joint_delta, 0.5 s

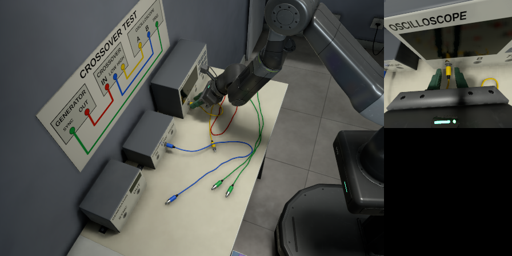R joints 24 62 91 -31 -19 -153, 654 -290 54, 69 -13 -71, -27 -96 -9, 32. Torso joints 512. Camera 522 497 938, 12 -59 -80, -99 -8 -9

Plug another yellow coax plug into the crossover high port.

R563471559212397572500
